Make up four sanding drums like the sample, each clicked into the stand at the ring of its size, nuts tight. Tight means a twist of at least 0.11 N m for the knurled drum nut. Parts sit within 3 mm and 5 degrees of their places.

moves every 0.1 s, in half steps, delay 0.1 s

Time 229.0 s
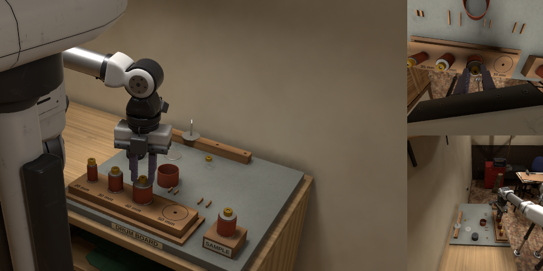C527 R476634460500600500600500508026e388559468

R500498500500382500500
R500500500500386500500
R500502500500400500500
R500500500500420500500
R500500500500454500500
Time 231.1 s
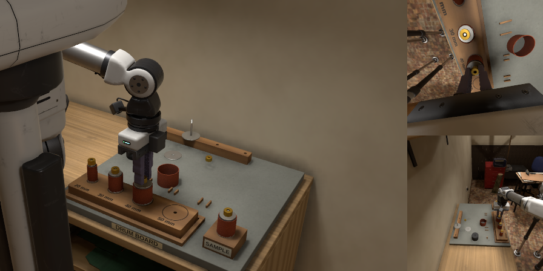C527 R476634461500600500548500588017e389552466

R500500500500546500500e495520504
R500500500500594500500
R500500500500616500500
R500500500500618500500
R500500500500618500500
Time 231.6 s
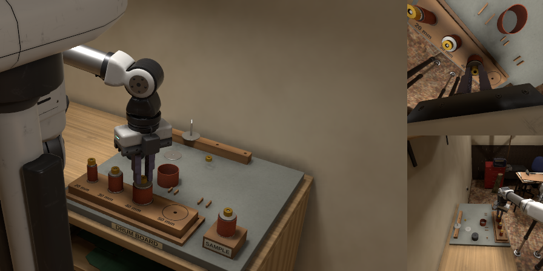C527 R476634460500600500594500534016e388558468

R500500500500618500500
R500500500500618500500
R500500500500618500500
R500500500500618500500e496532506
R500500500500618500500
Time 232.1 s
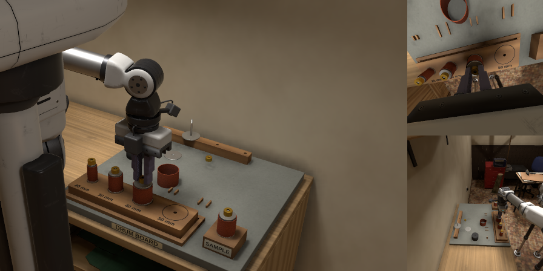C527 R476634460500600500577500436016e387564469

R500500500500618500500
R500500500500618500500
R500500500500618500500
R500500500500618500500
R500500500501618502500
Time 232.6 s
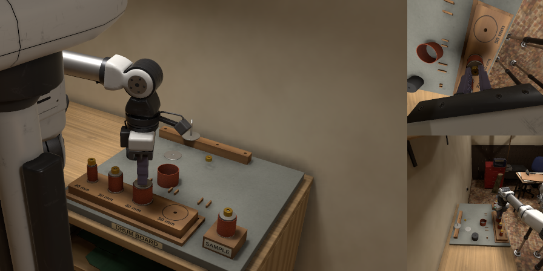C527 R476634460500600500483500401016e386570470

R500500500501618502500e502526506
R500500500500618500500
R500500500500618500500
R500500500500618500500
R500500500501618502500
